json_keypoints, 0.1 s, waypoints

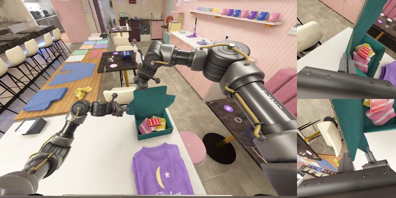R 640 73 349, 35 35 -87, -90 -14 -41, 0. L 580 151 213, 54 -55 -64, -71 -70 0, 2. Base. Head 0 45. Camera 132 1 757, 71 0 -71, 0 -100 0
{"right": {"points": [598.1, 30.7, 453.7, 648.8, 73.9, 353.5, 630.8, 71.2, 345.2]}, "left": {"points": [515.4, 216.4, 290.0, 572.1, 142.9, 213.0, 587.9, 158.4, 213.1]}, "base": [0.0, 0.0, 0.000], "head": [0.001, 0.785]}

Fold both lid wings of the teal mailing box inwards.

{"right": {"points": [577.1, 24.9, 451.5, 627.9, 68.2, 351.3, 609.7, 65.4, 343.0]}, "left": {"points": [514.5, 215.6, 290.9, 572.3, 143.4, 213.7, 586.5, 157.5, 213.9]}, "head": [0.002, 0.785]}
